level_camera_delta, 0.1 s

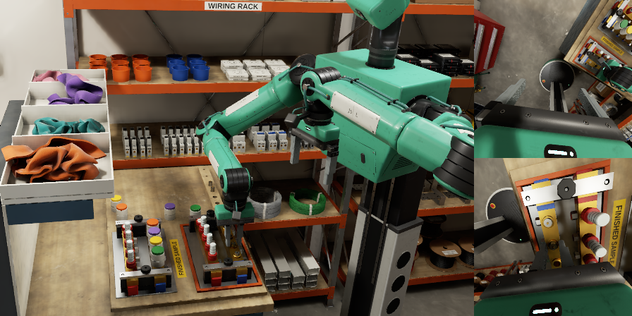R 46 949 1408, 3 100 0, -97 3 -23, 24. L 209 574 1171, 0 100 0, -56 0 83, 110. Base. Camera 1039, 3 43 90, 100 -6 0

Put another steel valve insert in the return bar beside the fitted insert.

R498478510499500500507 L500500500 B500500500
